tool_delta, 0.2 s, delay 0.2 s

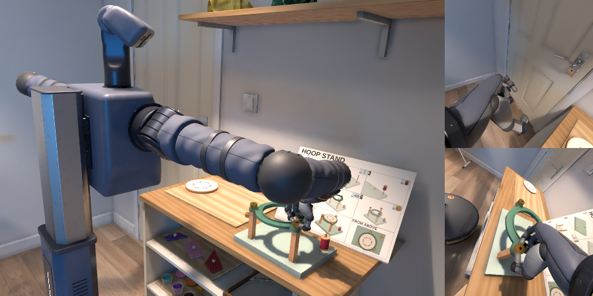R 235 470 878, 0 100 -1, -43 1 90, 9, tips 17 29 106, 18 63 108, 7 43 69, -10 41 61, -21 40 55. L -357 388 1522, 64 71 31, 44 0 -90, 39, tips 15 -10 115, 15 -84 116, 6 -43 74, -10 -40 66, -21 -39 60. Base. Camera 600, 1 26 96, 100 -4 0

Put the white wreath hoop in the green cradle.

R501498500500500573491t501509496i502490495m500500495r500501495l500501497 L500500500t500500500m500500500r500499499l500500500
